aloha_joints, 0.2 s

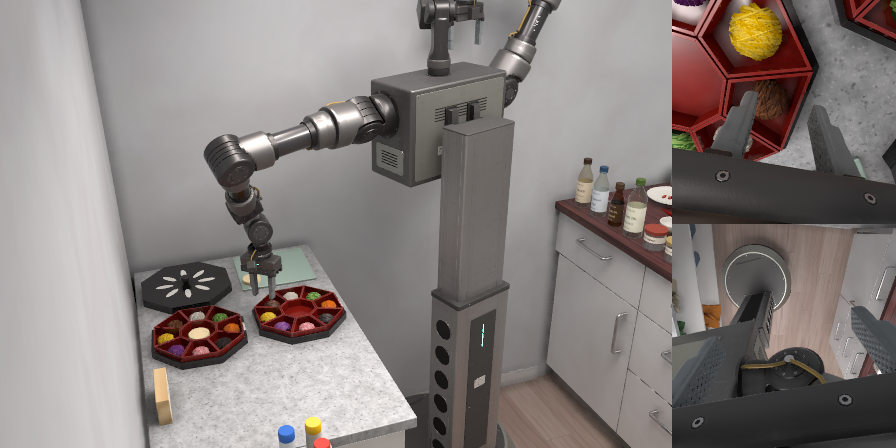R joints 8 144 55 128 -76 77 167, 228 -275 1538, 1 0 -100, 0 -100 0, 110. L joints 40 88 -97 118 -36 -24 48, 201 521 928, 0 0 -100, 85 52 0, 45. Torso joints 939. Base. Camera -1351 1306 1936, 75 -51 -42, -57 -82 -3
[0.692, 1.544, -1.690, 2.052, -0.633, -0.420, 0.845, 0.41, 0.143, 2.518, 0.965, 2.234, -1.318, 1.344, 2.907, 1.00, 0.939, 0.000, 0.000, 0.000]

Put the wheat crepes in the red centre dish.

[0.864, 1.416, -1.699, 1.986, -0.814, -0.399, 0.975, 0.41, 0.144, 2.516, 0.966, 2.235, -1.320, 1.345, 2.906, 1.00, 0.939, 0.000, 0.000, 0.000]
